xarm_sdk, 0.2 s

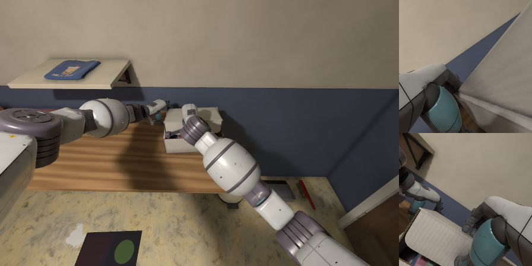R 827 49 955, 49 3 -87, 87 6 49, 51, tips 21 22 153, 30 94 154, 6 94 155. L 1011 196 851, 40 -22 -89, -79 42 -45, 81, tips 21 -8 153, 30 -108 155, 6 -108 154. Base. Head 0 43. Camera 164 0 1504, 73 0 -68, 0 -100 0
right.set_servo_cartesian([827.1, 48.6, 954.9, 150.5, 0.0, 93.9])
right.set_gripper_position(367)
right.move_thumb(21.3, 22.4, 152.9)
right.move_index(30.3, 93.7, 154.3)
right.move_middle(5.9, 94.4, 154.7)
left.set_servo_cartesian([1011.0, 195.8, 851.2, -153.1, -0.2, -118.2])
left.set_gripper_position(575)
left.move_thumb(21.3, -7.5, 153.1)
left.move_index(29.8, -108.4, 154.8)
left.move_middle(6.0, -108.4, 154.5)
base.move(0.0, 0.0, 0.0)
head.move(0.0, 43.1)

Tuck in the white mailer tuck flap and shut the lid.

right.set_servo_cartesian([827.5, 48.7, 947.8, 149.2, -0.4, 93.9])
right.set_gripper_position(263)
right.move_thumb(22.0, 26.9, 152.6)
right.move_index(29.3, 93.7, 154.3)
right.move_middle(5.9, 93.3, 154.9)
left.set_servo_cartesian([1010.7, 196.3, 849.9, -153.0, 0.0, -118.4])
left.set_gripper_position(564)
left.move_thumb(21.3, -7.6, 153.2)
left.move_index(29.9, -104.8, 154.9)
left.move_middle(6.0, -108.2, 154.5)
base.move(0.0, -0.1, 0.0)
head.move(-0.2, 43.1)
